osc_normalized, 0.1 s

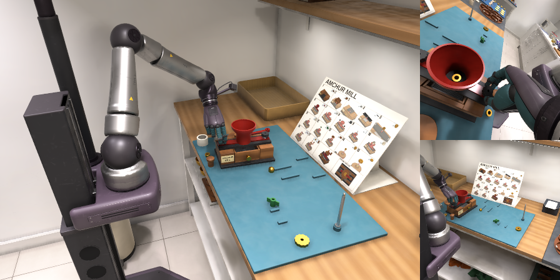R 430 171 108, 11 -2 -99, -14 -99 0, 20, tips 11 29 124, 24 64 126, 5 64 125, -10 43 56, -22 42 51. Base. Camera 113 -862 748, 22 83 -51, 96 -28 -5

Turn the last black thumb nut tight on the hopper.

[0.000, 0.000, 0.000, 0.000, 0.000, 0.000, 0.46, 0.003, -0.011, 0.001, 0.001, 0.014, 0.001, 0.000, 0.014, 0.002, 0.000, 0.000, 0.000, 0.000, 0.000, 0.000, 0.000, 0.000, 0.000]
